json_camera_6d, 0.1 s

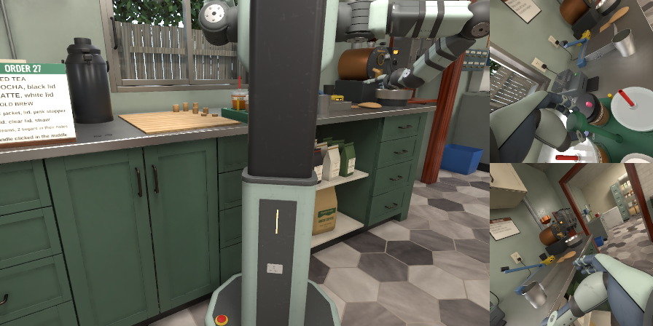R 540 -342 1213, -53 -9 84, 84 -16 51, 81, tips 13 -16 101, 18 94 102, 3 95 103, -11 95 99. L 65 -445 1362, 2 94 34, -19 34 -92, 29, tips 8 -18 104, 22 -58 105, 4 -61 105, -9 -36 47. Base. Camera 1131, 1 -95 -30
{"right": {"position": [0.540, -0.342, 1.213], "rotation": [-0.089, -0.983, -0.158, 0.845, -0.159, 0.511], "gripper": 0.081, "thumb": [0.013, -0.016, 0.101], "index": [0.018, 0.094, 0.102], "middle": [0.003, 0.095, 0.103], "ring": [-0.011, 0.095, 0.099]}, "left": {"position": [0.065, -0.445, 1.362], "rotation": [0.981, 0.043, -0.190, -0.193, 0.336, -0.922], "gripper": 0.029, "thumb": [0.008, -0.018, 0.104], "index": [0.022, -0.058, 0.105], "middle": [0.004, -0.061, 0.105], "ring": [-0.009, -0.036, 0.047]}, "base": [0.000, 0.000, 0.000]}

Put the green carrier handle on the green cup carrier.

{"right": {"position": [0.540, -0.342, 1.216], "rotation": [-0.090, -0.983, -0.157, 0.845, -0.159, 0.511], "gripper": 0.080, "thumb": [0.013, -0.015, 0.101], "index": [0.018, 0.095, 0.101], "middle": [0.003, 0.095, 0.103], "ring": [-0.011, 0.095, 0.099]}, "left": {"position": [0.065, -0.444, 1.364], "rotation": [0.981, 0.045, -0.190, -0.194, 0.335, -0.922], "gripper": 0.028, "thumb": [0.008, -0.018, 0.104], "index": [0.023, -0.059, 0.105], "middle": [0.004, -0.061, 0.105], "ring": [-0.009, -0.036, 0.047]}, "base": [0.000, 0.000, 0.000]}
